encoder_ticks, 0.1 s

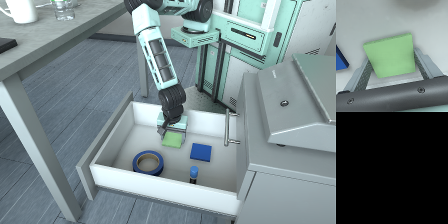R joints -20 71 35 97 120 -40 44, 563 221 14, -8 -8 -99, 71 -71 0, 75. Torso joints 299. Camera 918 763 656, -41 -67 -61, -85 52 0
1825,2855,2445,3151,3419,1590,2546,75,299

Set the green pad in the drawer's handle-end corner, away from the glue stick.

1837,2842,2452,3160,3424,1583,2538,71,299
